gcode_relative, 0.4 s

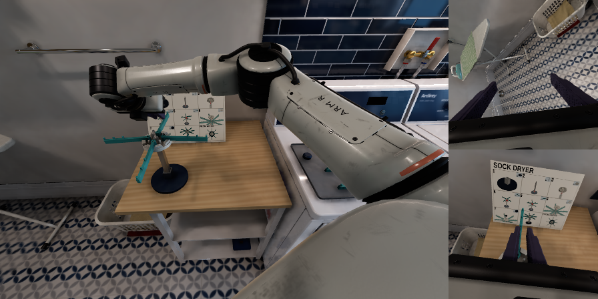R 705 -109 186, 64 -36 -68, -50 -87 -1, 16. L 382 538 209, 68 20 -71, -51 -56 -65, 128. Base. Camera 141 -43 483, 64 -39 -67, -52 -85 0

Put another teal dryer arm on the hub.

T1 G91 G1 X-33.7 Y-85.8 Z12.1 A0.4 B0.6 C-10.5 S21.6
